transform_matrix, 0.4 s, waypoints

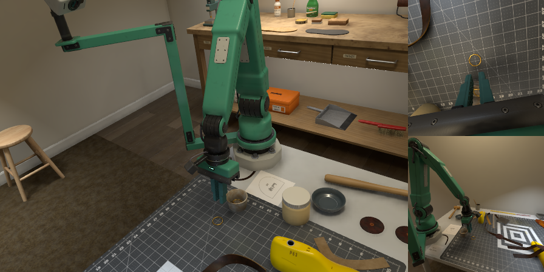R 261 -159 76, 12 -7 -99, -69 -72 -3, 12. Camera 904 -159 685, -85 -2 -53, 7 99 -14
matrix: 0.712 -0.692 0.121 0.261 -0.688 -0.722 -0.074 -0.159 0.138 -0.031 -0.990 0.076; gripper: 0.012

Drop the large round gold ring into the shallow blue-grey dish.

matrix: 0.698 -0.704 0.132 0.262 -0.700 -0.710 -0.083 -0.166 0.153 -0.034 -0.988 0.073
